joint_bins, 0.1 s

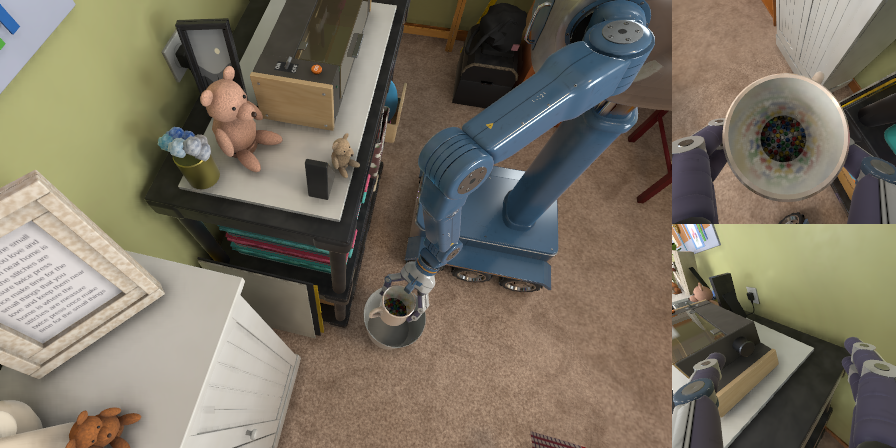R joints 152 36 101 71 -37 -35, 667 -239 1121, 68 66 -32, 68 -73 -7, 126, tips 0 -75 146, 12 74 147, -12 74 147. L joints 80 44 94 5 45 105, 327 571 583, 28 50 -82, 88 -48 1, 82, tips 0 51 146, 12 -48 146, -12 -48 146. Torso joints 703. Camera 416 863 1628, 12 -42 -90, -97 -24 -2

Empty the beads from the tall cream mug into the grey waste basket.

131 127 127 124 128 135 255 128 128 128 128 128 128 128 128 128 128 127 128 129 128 128 136 128 128 128 128 128 128 128 128 128 121
